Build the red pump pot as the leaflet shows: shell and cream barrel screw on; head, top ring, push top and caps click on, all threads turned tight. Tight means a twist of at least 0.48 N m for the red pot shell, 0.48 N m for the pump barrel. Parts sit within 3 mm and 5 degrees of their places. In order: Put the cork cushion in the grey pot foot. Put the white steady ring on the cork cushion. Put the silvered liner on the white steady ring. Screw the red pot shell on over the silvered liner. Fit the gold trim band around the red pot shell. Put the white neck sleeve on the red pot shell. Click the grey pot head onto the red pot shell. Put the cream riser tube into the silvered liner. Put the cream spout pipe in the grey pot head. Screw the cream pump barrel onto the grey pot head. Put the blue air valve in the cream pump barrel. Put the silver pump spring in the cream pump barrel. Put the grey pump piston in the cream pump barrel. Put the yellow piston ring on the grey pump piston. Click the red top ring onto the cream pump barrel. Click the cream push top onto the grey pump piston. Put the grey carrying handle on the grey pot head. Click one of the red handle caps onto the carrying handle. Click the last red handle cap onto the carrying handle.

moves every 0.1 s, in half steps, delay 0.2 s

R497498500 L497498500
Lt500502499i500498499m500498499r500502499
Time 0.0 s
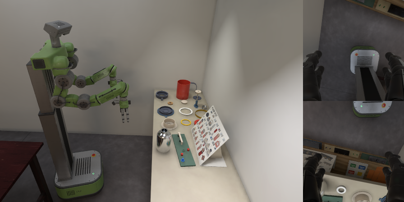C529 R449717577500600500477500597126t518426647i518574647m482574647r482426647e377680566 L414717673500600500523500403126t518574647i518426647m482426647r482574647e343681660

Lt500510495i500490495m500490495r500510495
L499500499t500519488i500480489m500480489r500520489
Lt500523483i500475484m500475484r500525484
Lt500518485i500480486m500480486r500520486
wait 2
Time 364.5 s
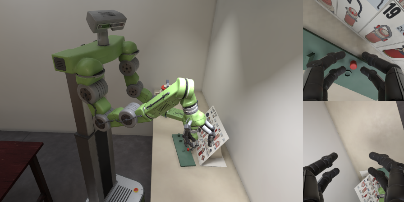C529 R553637409537591483418541541064t519460646i518540646m482540646r482460646e475627445 L579759532500600500555500416032t518524646i518476647m482476647r482524647e508671549

hold
Lt500498500i500503500m500503500r500497500
Lt500496500i500505500m500505500r500495500
Lt500496500r500495500
Lt500496500i500505500m500505500r500495500
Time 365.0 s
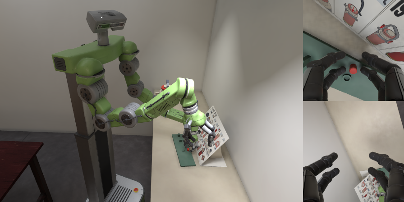C529 R553637409537591483418541541064t519460646i518540646m482540646r482460646e475627445 L579761532500600500555500416030t518523646i518477647m482477647r482523647e508671549

Lt500496500i500505500m500505500r500495500
Lt500496500i500505500m500505500r500495500
Lt500496500i500505500m500505500r500495500
Lt500496500i500505500m500505500r500495500
Lt500496500i500505500m500500499r500499500
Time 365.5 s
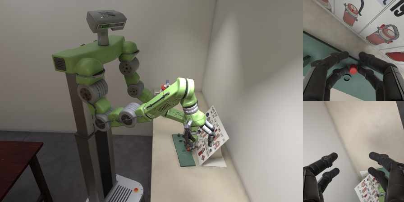C529 R553637409537591483418541541064t519460646i518540646m482540646r482460646e475627445 L579761532500600500555500416017t518517646i518484647m482484647r482516647e508671549

Lt500496500i500505500m500500499r500500499
Lt500496500i500505500
Lt500496500i500505500
Lt500496500i500505500m500500501
Lt500496500i500504500m500500501
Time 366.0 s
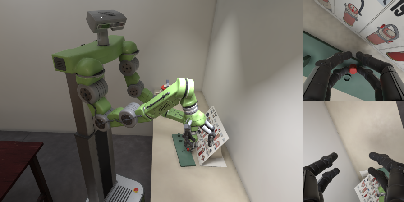C529 R553637409537591483418541541064t519460646i518540646m482540646r482460646e475627445 L579761532500600500555500416004t518511646i518491647m482484646r482516647e508671549

Lt500496500i500503500m500501500
Lt500499499i500503498m500504498r500497499
Lt500496498i500508496m500509497r500492498
Lt500498498i500506497m500506498r500495498
Lt500498499
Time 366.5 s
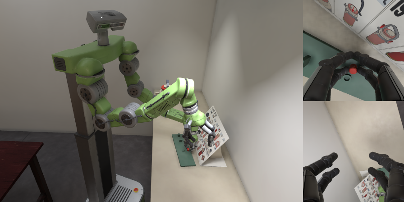C529 R553637409537591483418541541064t519460646i518540646m482540646r482460646e475627445 L579761532500600500555500416000t518507646i518494647m482484646r482515646e508671549

hold
hold
hold
hold
L499498501
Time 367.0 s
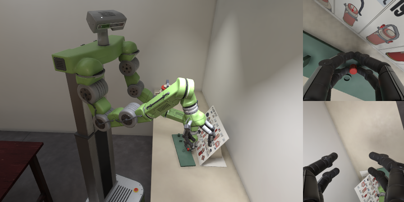C529 R553637409537591483418541541064t519460646i518540646m482540646r482460646e475627445 L579761532500600500555500416000t518508646i518495646m482485646r482515646e508671549

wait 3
L497476503
L497454503
L499440513500498500500
L501440528501496501500
L502448559501488501500
L504458586499482501500
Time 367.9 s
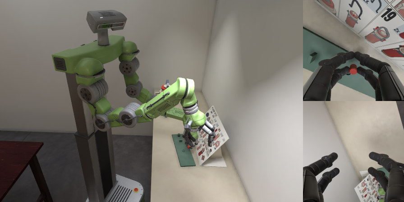C529 R553637409537591483418540541064t519460646i518540646m482540646r482460646e475627445 L580752534501600500556500417000t518508646i518495646m482485646r482515646e505670550

L503462602499480501500
L501458606501480501500
L494454605501480501500
L491448602501480501500i500504498
L487444601501480501500t500498499
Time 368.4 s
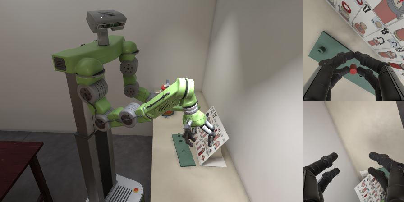C529 R553637409537591483418540541064t519460646i518540646m482540646r482460646e475627445 L580740557500600500568500427000t518508646i518495646m482485646r482515646e503669559

L481442598501482501500
L478442595501482501500
L477442594501480501500
L474444594501480501500
L473448587501482501500
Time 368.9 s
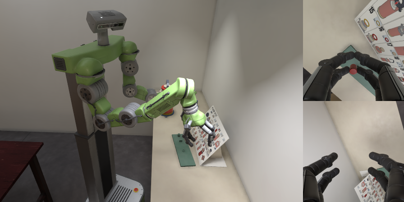C529 R553637409537591483418541541064t519460646i518540646m482540646r482460646e475627445 L577726582500600500580500439000t518508646i518495646m482485646r482515646e501665568

L476460566501486501500
L483470544501490501500
L489484523
hold
hold
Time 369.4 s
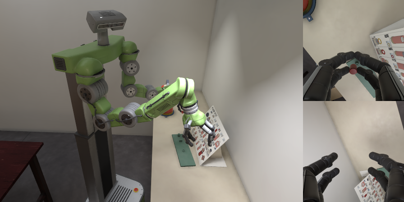C529 R553636409537591483418541541064t519460646i518540646m482540646r482460646e475627445 L572716600500600500587500450000t518508646i518495646m482485646r482515646e500661573

Lt500498499
hold
hold
B498504500
B494514499
B487528498
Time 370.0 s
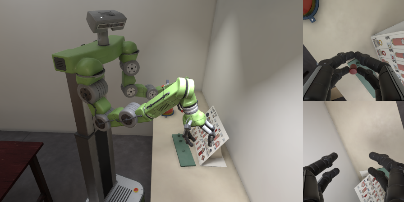C529 R553637409537591483418541541064t519460646i518540646m482540646r482460646e475627445 L572716600500600501587501450000t518508646i518495646m482485646r482515646e500661573

B482539498
B478545498
B479545498
B482539498
B488527499
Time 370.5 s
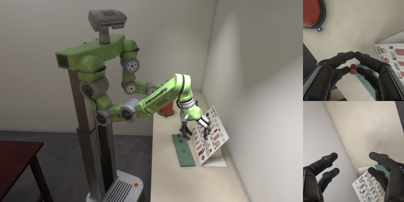C529 R551636427537591483419541541064t519460646i518540646m482540646r482460646e473627466 L571716619500600501587501450000t518508646i518495646m482485646r482515646e499661594

B494512499
hold
hold
hold
hold
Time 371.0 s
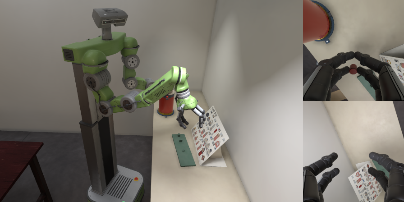C529 R551637436537591483419540542064t519460646i518540646m482540646r482460646e473627473 L571716628500600501586501450000t518508646i518495646m482485646r482515646e499661601

hold
hold
hold
Li500503499
hold
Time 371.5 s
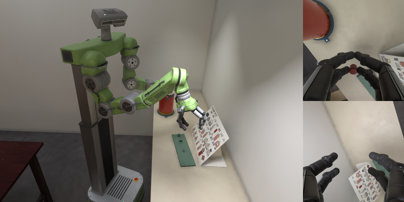C529 R550636438537591482419541541064t519460646i518540646m482540646r482460646e473627474 L571716629500600500586500450000t518508646i518495646m482485646r482515646e499661601

hold
hold
hold
hold
R497498503 L499492521500498500500
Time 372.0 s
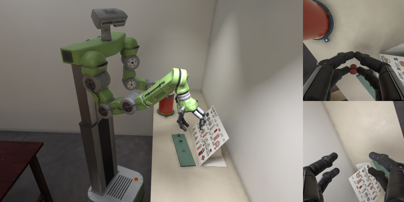C529 R551637436537591483419540542064t519460646i518540646m482540646r482460646e473627474 L571715628500600501586501449000t518508646i518495646m482485646r482515646e499661601

L501482542500494500500i500504498
L503468566500490500500
L504462583500488500500
L504458595500486500500
L505456599500486500500
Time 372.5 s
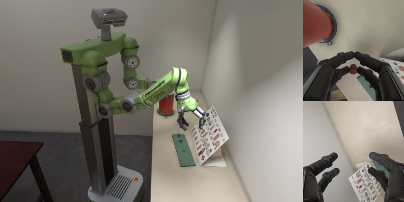C529 R551637437537591483419541542064t519460646i518540646m482540646r482460646e473627474 L572711638499600500589501454000t518508646i518495646m482485646r482515646e503657608

L505456599501486499500
L503456599501486499500
L498460598501484499500
L494460599501484499500
L487466601501484499500
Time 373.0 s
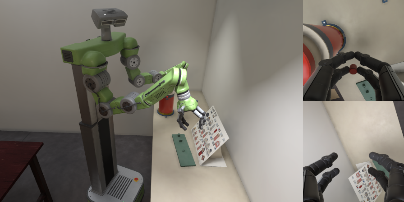C529 R551637437537591483419541542064t519460646i518540646m482540646r482460646e473627474 L574701664499600499594500466000t518508646i518495646m482485646r482515646e511646623

L479472601501484499500
L466482597503484500500
L453490593503484500500
L437504578501484499500
L421518563501484499500
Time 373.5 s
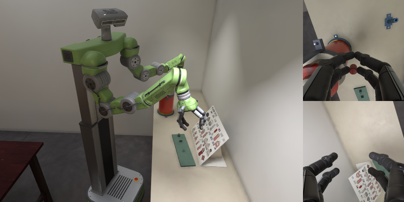C529 R551637437537591483419541542064t519460646i518540646m482540646r482460646e473627474 L569695690499600500598501480000t518508646i518495646m482485646r482515646e513636639

L412528540501486499500
L414532523500488500500
L431528509500490500500
L452520501
L474510498501498501500
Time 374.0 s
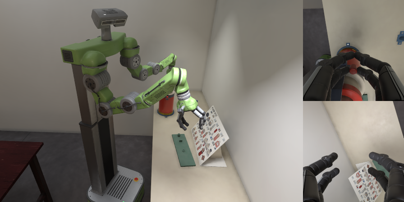C529 R550636437537591483419541542064t519460646i518540646m482540646r482460646e473627473 L550701703500600499600500492000t518508646i518495646m482485646r482515646e502642642

hold
hold
hold
hold
hold
